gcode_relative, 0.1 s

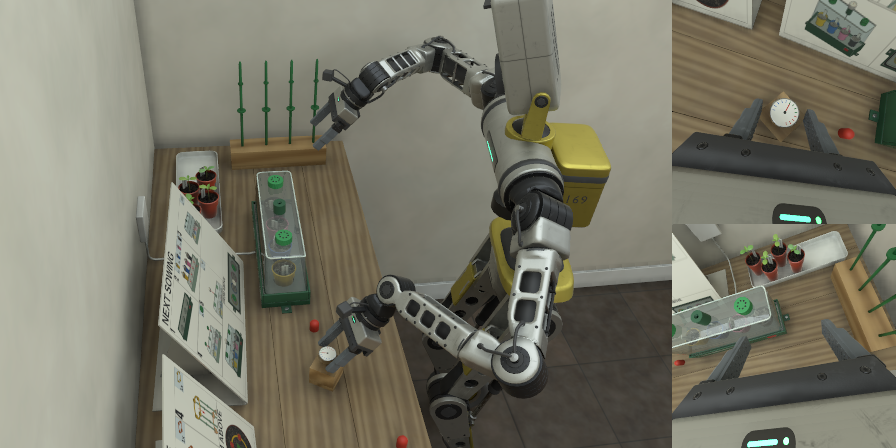R 489 -259 247, 64 6 -77, 10 -100 0, 99. L 440 317 80, 60 16 -79, 26 -97 0, 58. Base. Camera 478 1229 1231, -3 -76 -65, -100 -1 5

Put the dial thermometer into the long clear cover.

T2 G91 G1 X0.0 Y-0.1 Z0.0 A0.0 B0.0 C0.5 S18.3
